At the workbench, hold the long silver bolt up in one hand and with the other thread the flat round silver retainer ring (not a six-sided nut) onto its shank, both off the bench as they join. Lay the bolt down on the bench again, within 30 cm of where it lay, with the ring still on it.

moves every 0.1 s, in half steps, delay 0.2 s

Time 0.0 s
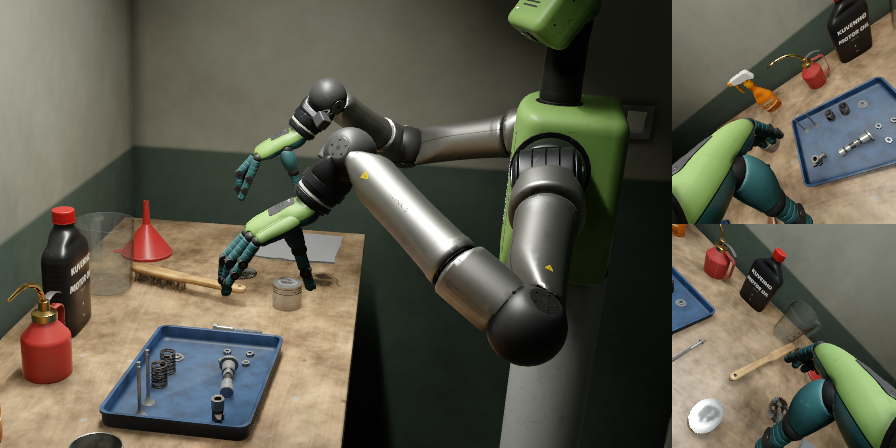C519 R473623646500600499401500488096t515488623i521606624m504606625r487607622l472604602e543611713 L484621528501600500599499511096t515512623i521394624m504394625r487393622l472396602e564609477

hold
Le497510502
Le492524509
Le487536515
Le485540519
Le487532515
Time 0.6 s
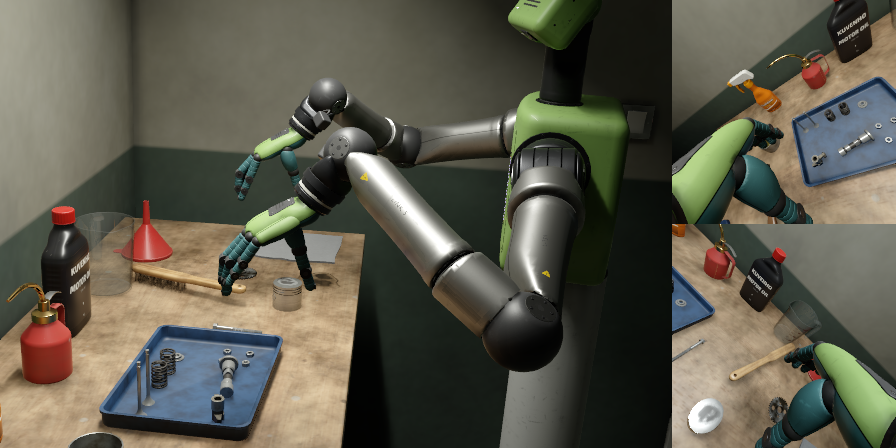C519 R473623646500600499401500488096t515488623i521606624m504606625r487607622l472604602e543611713 L484621528500600500599500511096t515512623i521394624m504394625r487393622l472396602e563614479

hold
hold
hold
Lm500502500
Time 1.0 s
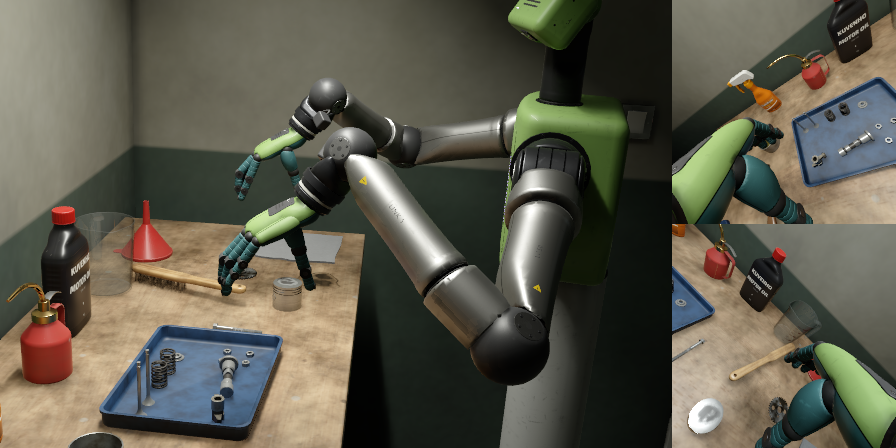C519 R473623646500600499401500488096t515488623i521606624m504606625r487607622l472604602e543611713 L484621528501600500599500511096t515512623i521394624m504394625r487393622l472396602e561618481

Li498500500m500519499r500511501l500502501
Li496500500m500544485r500542494l502524507
Li495500500m502556462r502564467l506554496
Lm502543456r503553448l507562468
Li498500500m502519467r502525453l504539454
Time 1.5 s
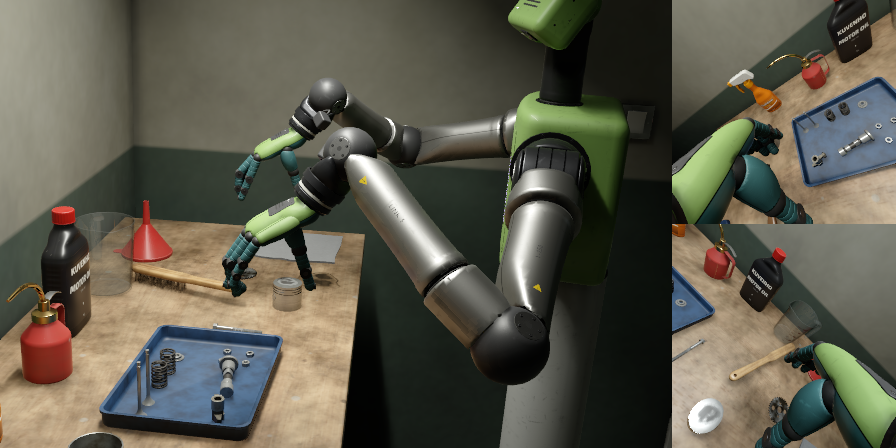C519 R473623646500600499401500488096t515488623i521606624m504606625r487607622l472604602e543611713 L484621528501600500599499511081t515512623i518394624m504437611r488435615l474421609e561618481

Ll501513464
Lm500501493r500500492l500500483
Lm500500496r500500497
Rm500498500 Ll501500496
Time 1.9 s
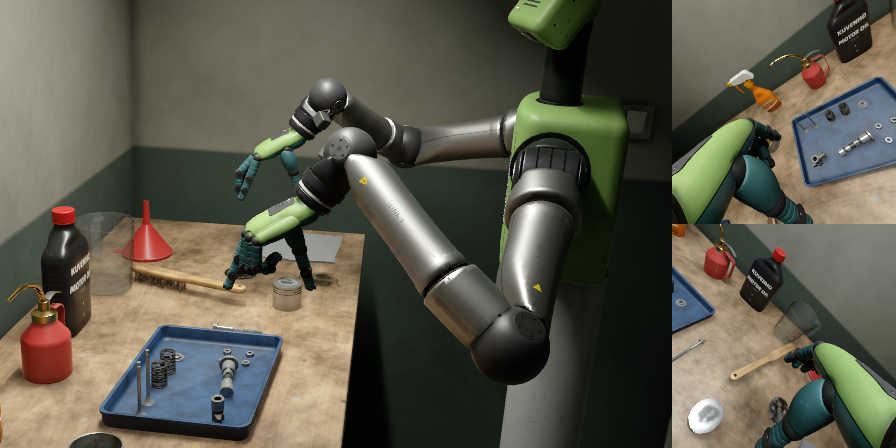C519 R473623646500600499401500488096t515488623i521606624m504606625r487607622l472604602e543611713 L484621528501600500599499511072t515512623i516395624m506456577r490460568l478461563e561618481

Ri498500500m500481499r500489501l500498501
Ri496500500m500456485r500458494l502476507
Ri495500500m502444462r502436467l506446496
Rm502457456r503447447l507438468
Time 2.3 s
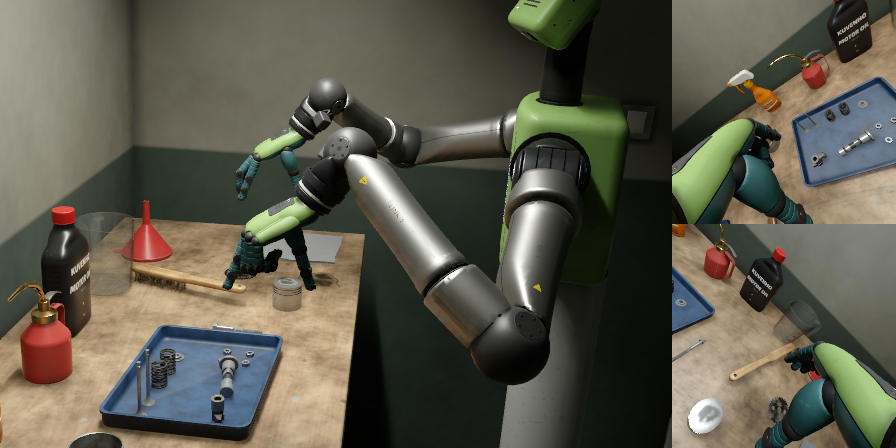C519 R473623646500600499401500488087t515488623i518605624m504574618r487579621l473591608e543611713 L484621528501600500599499511072t515512623i516395624m506456575r490460566l479461559e561618481

Ri498500500m502481467r502475452l504461454
Rl502487462
Rm500499493l500501484
Ri499499500m500500496r500500498l501500495
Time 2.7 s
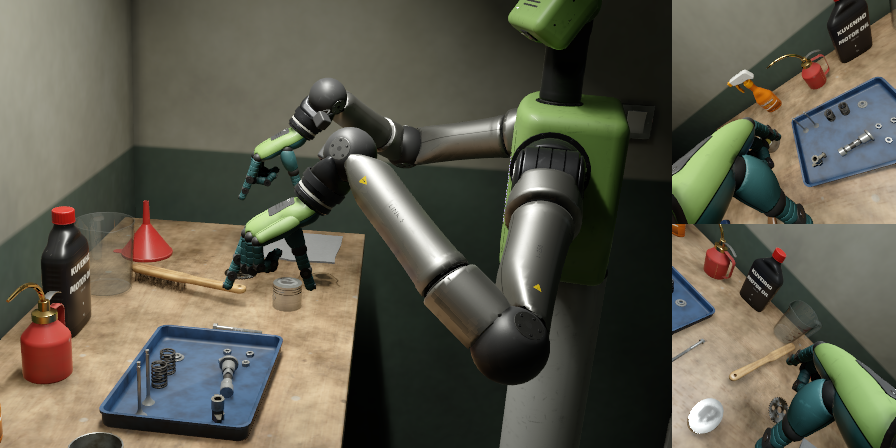C519 R473623646500600499401500488072t515488623i516605624m506544579r490540568l478539566e543611713 L484621528501600500599499511072t515512623i516395624m506456575r490460566l479461559e561618481

R496502491500490500500t500506501i499494501l501500497 L492502509498508501500t500494501i499506501
R492506476501476502500t500511501i500489501 L478506524497518502500t500489501i499511501
R486510463502466503500t500508501i500492501 L462508539495526504500t500488501i500511501
R482512453502464503500t500506500i500494500 L451510551494530505500t500489499i500512495e466450496
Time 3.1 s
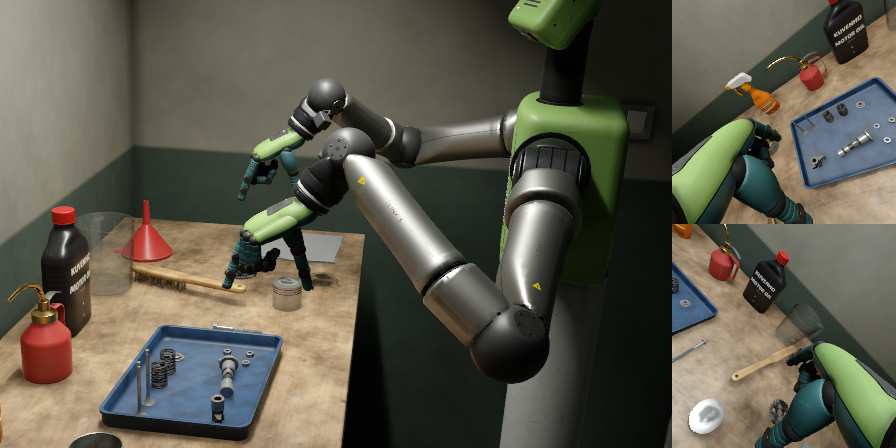C519 R473623643500600500402500480063t515493624i515599625m506544575r490540567l479539560e542611712 L481622530500600498600500505063t515507624i515401625m506456575r490460566l479461559e560616480

R481514449501464502500t500504501i500495501m500500499r500501499 L447514553495528504500t500490494i500513488e458466507
R480516445500464503500t500511501i500489501m500500497r500501498l500500498 L447516553495528504500t500488487i501514483e448504525
R480520447500464503500t500502500i500501500m500499500r500501500l500500501 L447518556495530504500t500489484i501511487
R481522449502464503500i500503499l500500501 L447520559495530504500t501490487i502510493
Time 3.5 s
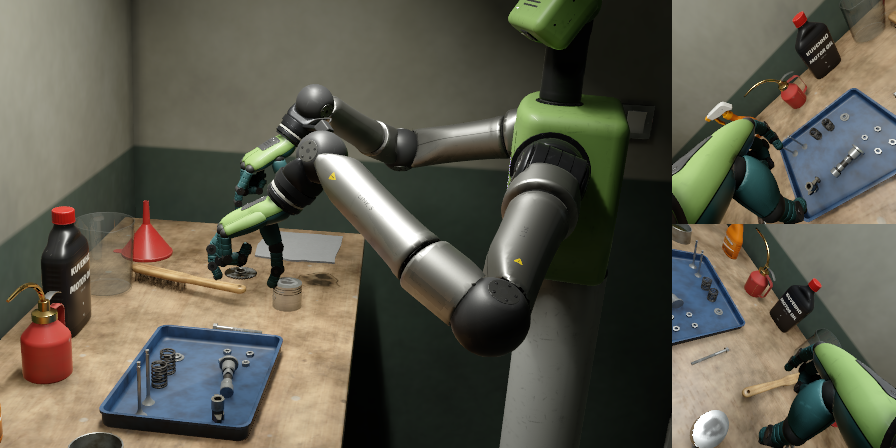C519 R468627631497600501413498451048t515503625i515588626m506544573r490540565l479539559e539611706 L469625542497600493598502481036t516489616i516421611m506456575r490460566l479461559e551610482

R481524449502464503500t500496499i500506499m500500501r500500501l500500501 L447524556496528505500i500503498
R481528449501464504500 L449526555495528506500i500504500
R482534453500464503500 L450530553494530505500t500495499
R484536459501464502500 L452534549495530504500t500497500i501503500m500500499r500500499
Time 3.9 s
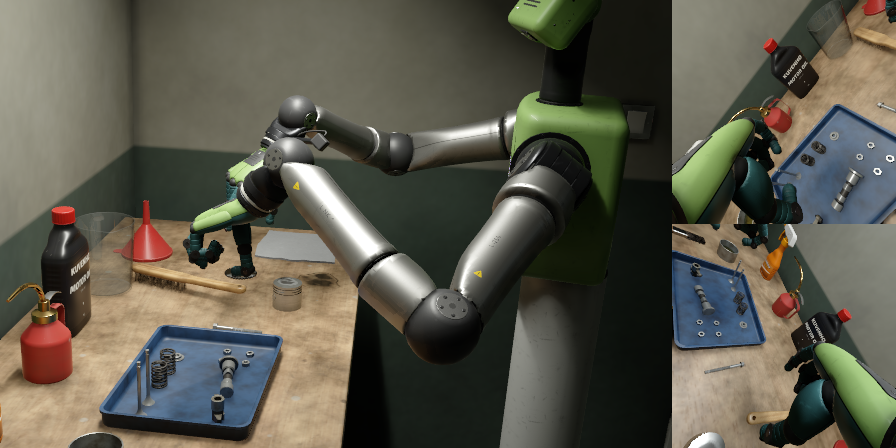C519 R464631621495600502427498431053t515501624i515593625m506544574r490541566l479539560e536613698 L459630552493599491593504462026t516482606i516427607m506456575r490460566l479461559e539619492

R485540461502464503500 L454540545495528504500t500492498i501508497m500500497r500500497l500499498
R488544464501464504500 L458546544494528505500t500499501i500501500m500501500r500499500l501500500
R490548470500464503500 L462552542494528505500t500497500i500504499m500500499r500499499l500500499
R491552474501464502500 L465558537495528504500t500502501i499496501m500500501r500500502l500500501
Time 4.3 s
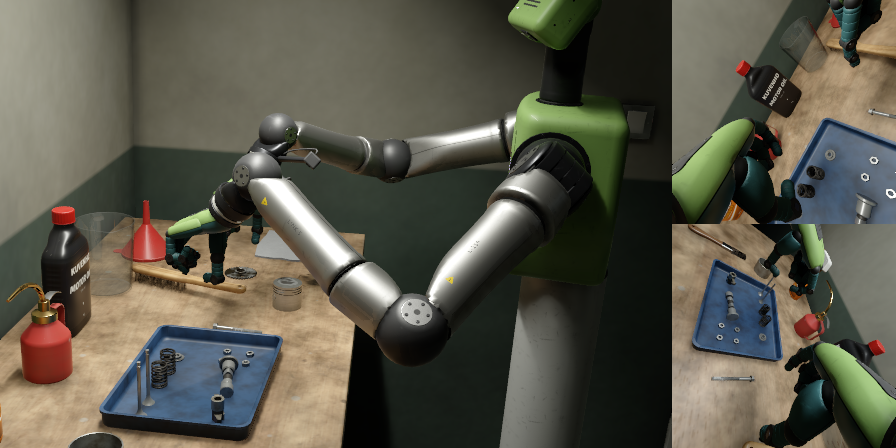C519 R461640612493600501449497414053t515501624i515593625m506544574r490540566l478539560e534615690 L449639563488599489582503443016t516476605i517433606m506456573r490460565l479461558e531624502

R491554479502464503500 L470564530495528504500m500500501r500500501l500500501
R495556484502464503500e497506470 L478570524496528505500
R497554490501464504500e495496476 L485568517496528505500
R498548494500464503500e493490478 L490564510495528504500
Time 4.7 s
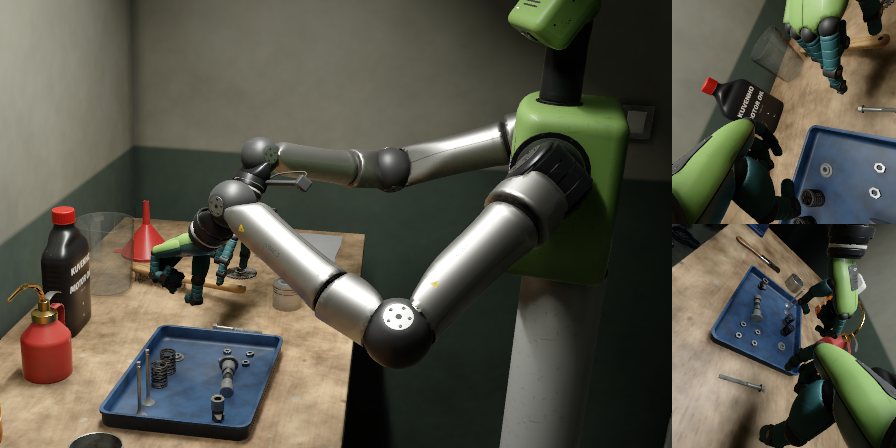C519 R459653607491600500477498403053t515501624i515593625m506544574r490540566l478539560e533617682 L442654570482598488566503425020t516478606i517429607m506457574r490460566l479461560e529629507

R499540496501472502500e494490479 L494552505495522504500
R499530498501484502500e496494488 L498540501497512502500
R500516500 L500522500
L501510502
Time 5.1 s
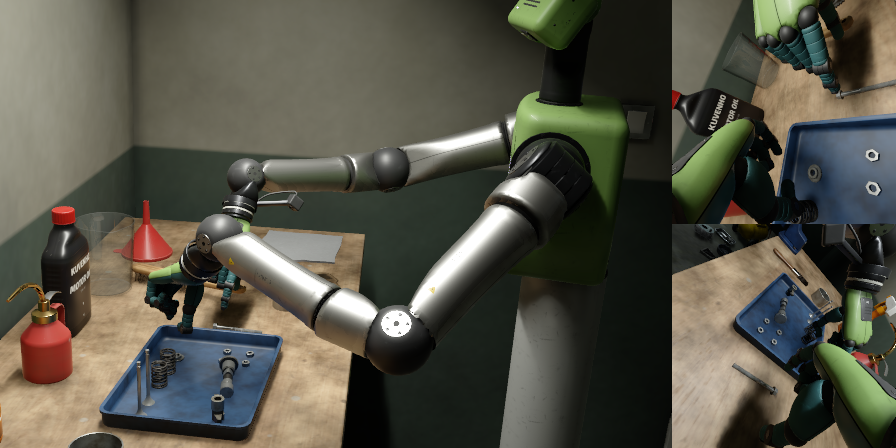C519 R459661606489599499494498400053t515501624i515593625m506544574r490540566l478539560e532615678 L440664571479597488555501416020t516478606i517429607m506457574r490460566l479461560e530632509

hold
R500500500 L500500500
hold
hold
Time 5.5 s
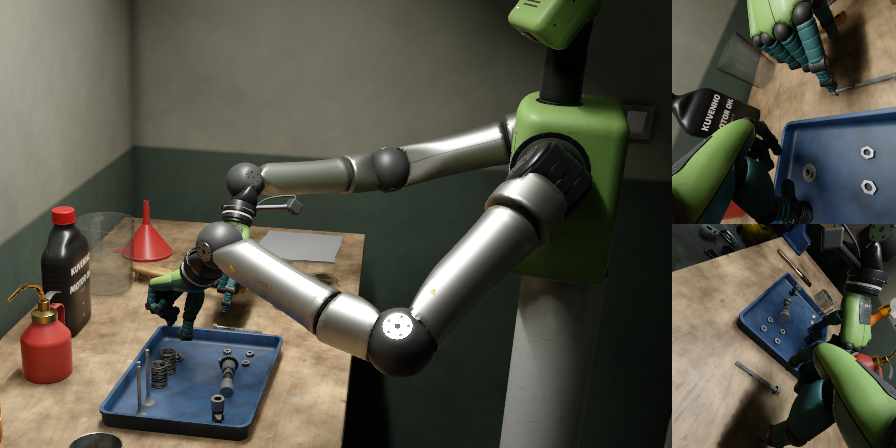C519 R459662607489599499494498400053t515501624i515593625m506544574r490540566l478539560e532615678 L440665571479597488555502416020t516478606i517429607m506457574r490460566l479461560e530633509

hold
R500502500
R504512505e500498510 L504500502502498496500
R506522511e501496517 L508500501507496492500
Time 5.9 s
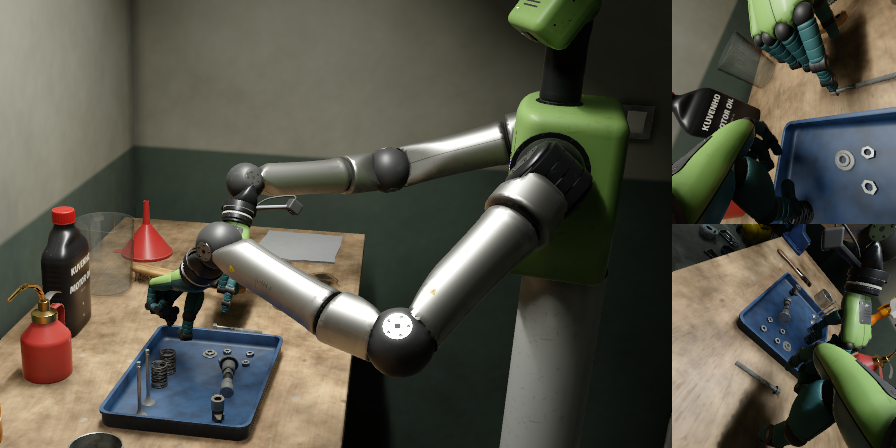C519 R459662607489599499494498400053t515501624i515593625m506544574r490540566l478539560e532616678 L440665571479597488555502417020t516478606i517429607m506457574r490460566l479461560e530633509

R504530509500502500500e501498514 L512498503508494491500
R502532503e500498507 L515500503506494491500
R501528502e500498500 L515500503506494491500
R500522503 L517500502507494492500
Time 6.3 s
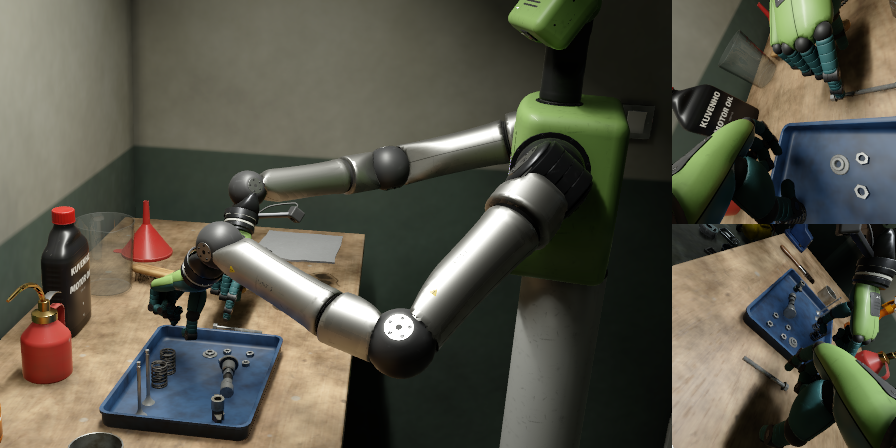C519 R460668608490599499493498400053t515501624i515593625m506544574r490540566l478539560e532615681 L443665572485599492558502419020t516478606i517429607m506457574r490460566l479461560e531633509

R501516504e500498503 L518500504507494492500
R500510507e499494508 L516500505507494492500
R500504513 L512500503506494491500
R501500512 L511500501507494490500
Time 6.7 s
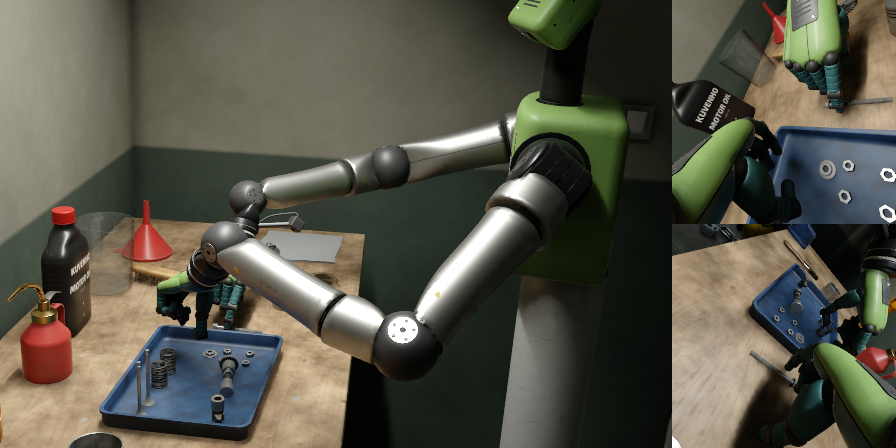C519 R460671610489599499493498400053t515501624i515593625m506544574r490540566l478539560e532614681 L447665573492600497563502422020t516478606i517429607m506457574r490460566l479461560e532633508

R501500512 L510500503508494491500
R501500514 L508502501507494492500
R501500514
R501500512
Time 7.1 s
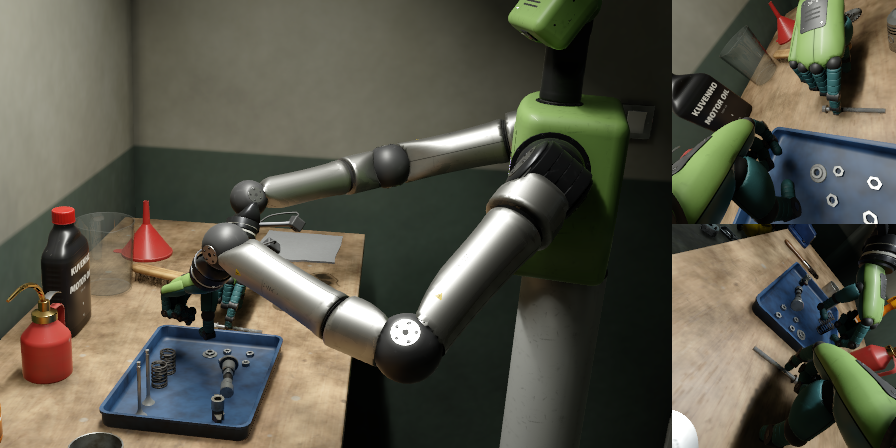C519 R460671612489599499493498400053t515501624i515594625m506544574r490540566l478539560e533615684 L450665574498600501566502425020t516478606i517429607m506457574r490460566l479461560e533634507

R500500507
R500500503
R500496490
R499488476
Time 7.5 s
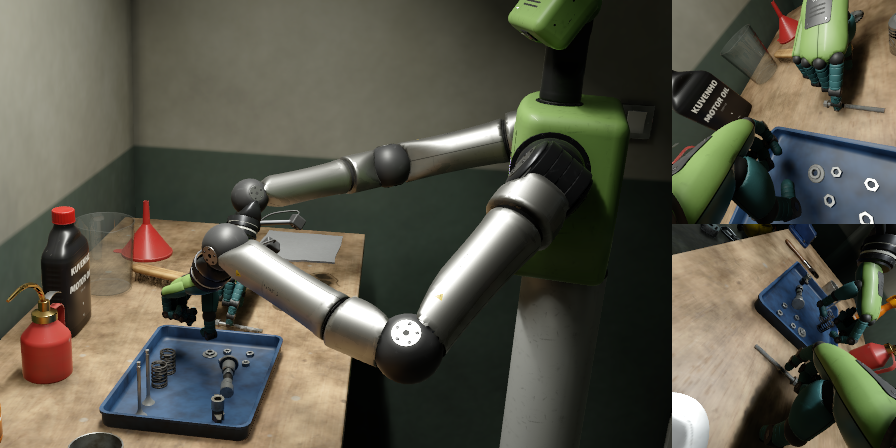C519 R460671614489599499493498400053t515501624i515594625m506544574r490540566l478539560e533615685 L450665574499600501566502425020t516478606i517429607m506457574r490460566l479461560e533634507

R496480465
R496478462e489478476
R497486477e492480486
R500496493
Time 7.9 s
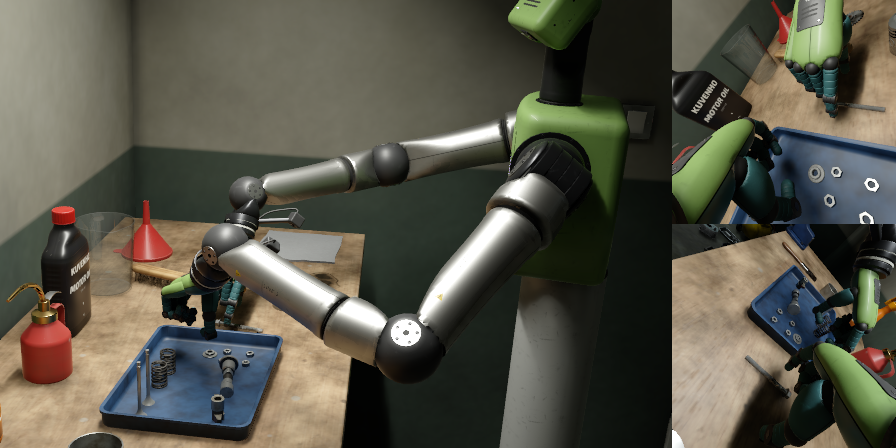C519 R460667606490599499493498400053t515501624i515594625m506544574r490540566l478539560e531612680 L450665574499600501566502425020t516478606i517429607m506457574r490460566l479461560e533634507

hold
hold
R500502500500504500500t500502499i500496499 L506500501500488500500
R499502498500506500500t500507495i500490491 L511500504500476500500
R499504498t501513486i501486483 L514500505500470500500
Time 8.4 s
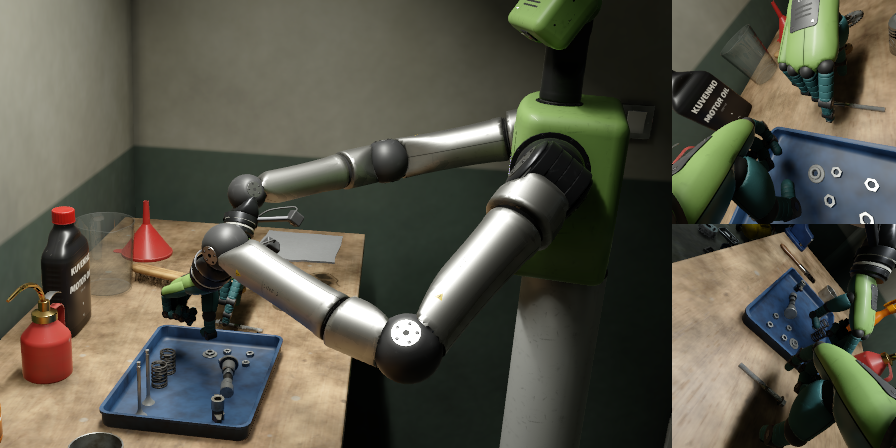C519 R460667606490599499492498400052t515501624i515593625m506544574r490540566l478539560e531611680 L450665574499600501569502427020t516478606i517429607m506457574r490460566l479461560e533634507

R499504498t500513484i501489484 L515500503500470500500
R499504498t500510487i501491491 L515502503500470500500
R499504498500502500500t501511494i501490498 L514504505500470500500
R499508498500504500500t501509498i501489500 L511508504500472500500
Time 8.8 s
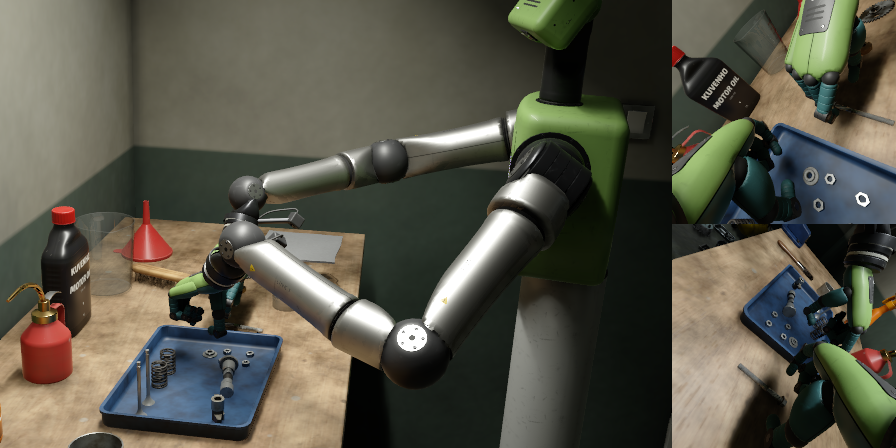C519 R459668606490599499490498400031t516515610i516578609m506544574r490540566l478539560e531611680 L453665574498600501582502442020t516478606i517429607m506457574r490460566l479461560e536636506

R499512498500506500500t501509499i500495499 L508512504499472498500
R499512498500508500500t500503500i500499499 L504514502499472498500
R499512498500508500500t500501499i501495498m500500499r500500499l500500499 L504516502500474500500
R499514498500506500500t499495500i500498500m500500501r500499500l501500500 L503516500500484500500
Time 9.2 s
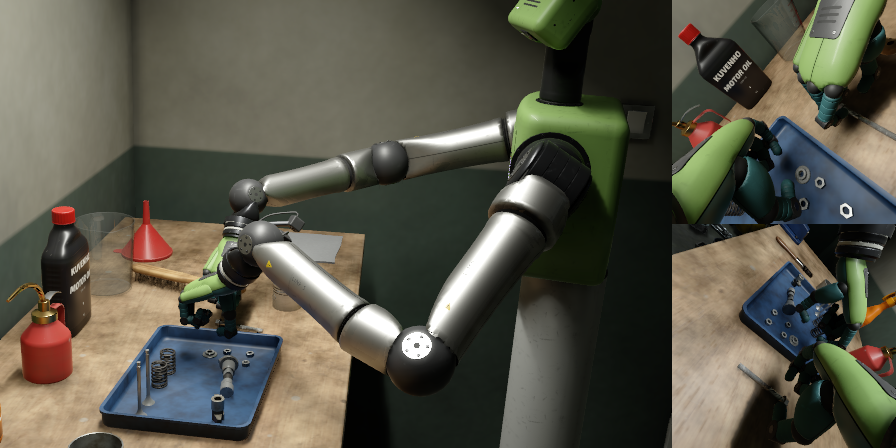C519 R459670605490599500487498401016t517525607i517568608m506544574r490540566l478539560e531612680 L455667575498600500592502461020t516478606i517429607m506457574r490460566l479461560e538639508

R499514498500506500500t500501500i500498501m500500501 L500514500500494500500
R499514498500508500500t500503499i500498499m500500501r501500500 L500516500
R500512500500508500500t502512497i502490496m500500497r500501498l500500498 L500516500
R500512500t501503500i500499500m501500500r500501500l499500500 L500516500
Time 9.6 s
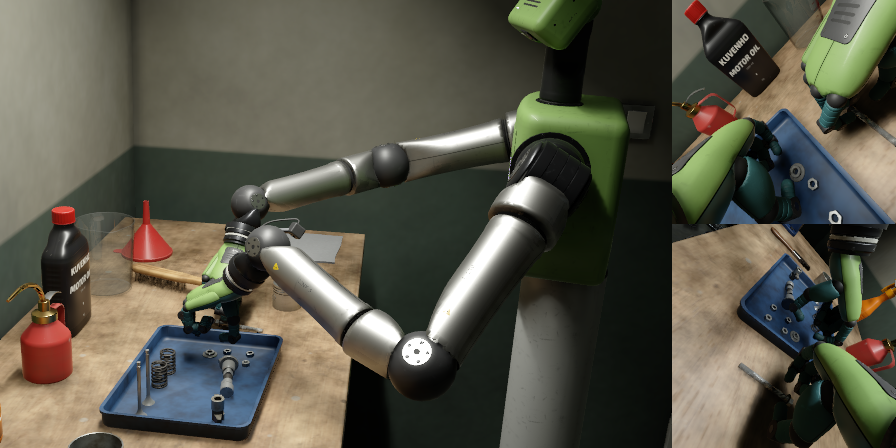C519 R459673605490599500482498402015t516524607i517566608m506544574r490540566l479539560e532614680 L455670575498600501596502471020t516478606i517429607m506457574r490460566l479461560e539641509

R500512500t501503499i501497499m500500499r499500499l500500499 L500516500
R500514500t500497502i499506503m500500502r500500501l500500501 L500514500
R500512500 L500514500
R500510500r500500501 L500512500
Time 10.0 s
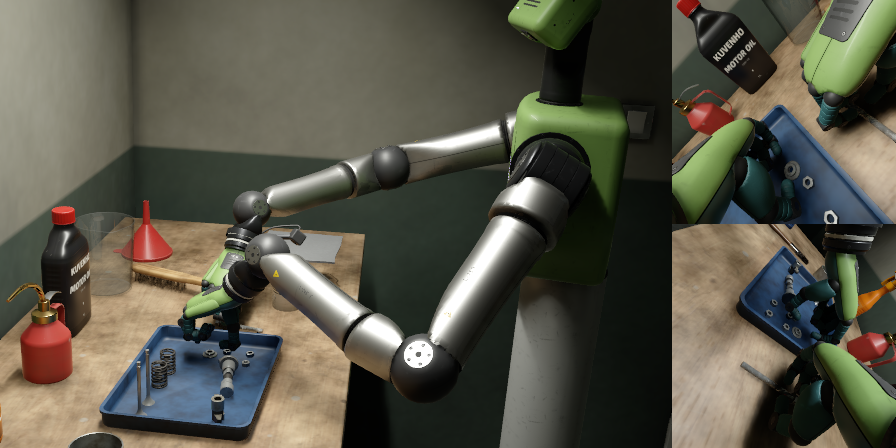C519 R459676605490599500479498402007t518531605i518562606m506543573r490540565l479539559e532615679 L455674575498600500596502471020t516478606i517429607m506457574r490460566l479461560e540642509

R499510498 L500510500
R500508500t500499500 L500508500
R500506500 L500506500
hold
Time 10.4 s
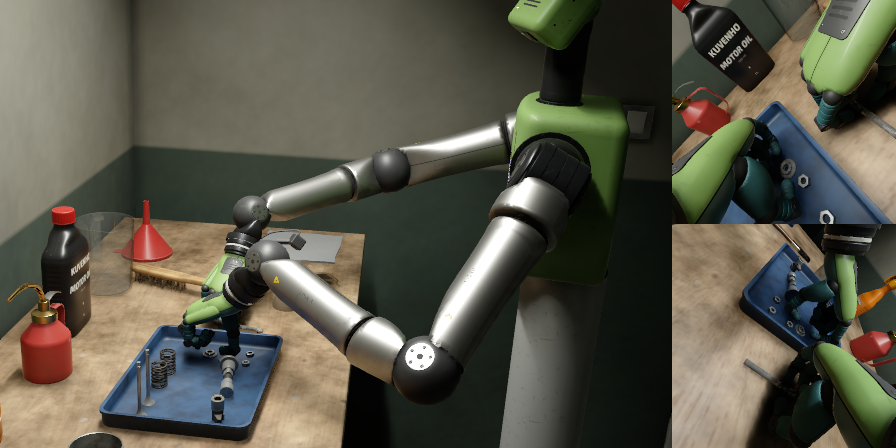C519 R459677605490599500479498402010t518529606i518565607m506543574r490540566l478539559e532616679 L455676575498600501596502471020t516478606i517429607m506457574r490460566l479461560e540643510

Ri499501501
hold
R501506502
Rt500502500i500498501 Lt501497500i500502501
Rt500505500i500496501 L500502500t501495500i500504501
R500504500 L498504501i501505500
Ri500496500 Li501505500
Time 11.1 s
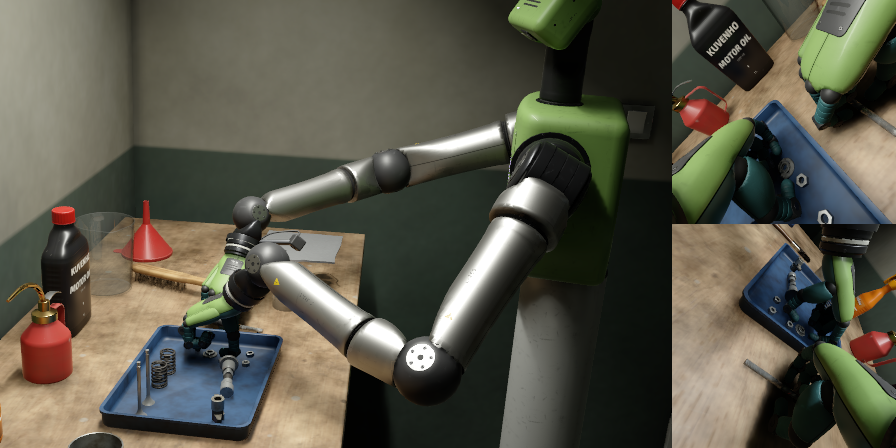C519 R459677605490599500479498402010t517529606i518565607m506543574r490540566l478539559e532616678 L455677575498600501596502471018t517477606i517430608m506457574r490460566l479461560e540643510

R501504502t500502500i500496500 L498502501t500498500i501505500
Ri500496500 L500502500i500505500
Rt500502500i500496501 Lt500498500i500505500
Rt500502500i500496501 Li500501500
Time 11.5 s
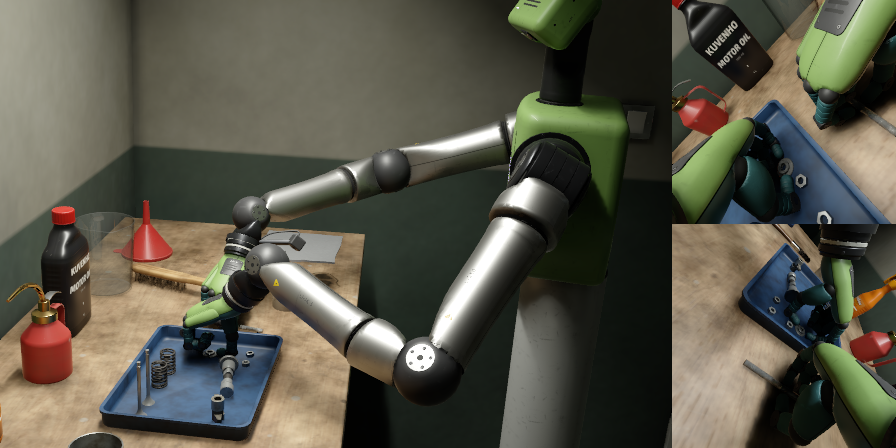C519 R459677605490599500479498402002t517534606i518559607m506543574r490540566l478539559e532616678 L455677576498600500596502471011t517472606i518436608m506457574r490460566l479461560e540643510

Rt500503500i500496501 Lt500498499i500503499m500500499r500500499l500500499
R501502502t500503500i500495500 L500494500t501496498i501505497m500500497r500500497l500500497
Rt500501500i500500501 L500486500t501495498i501507497l501500497
R500502503t501501498i501498498m500500499r500500499 L500476500t500494497i501508496m500500497r500500497
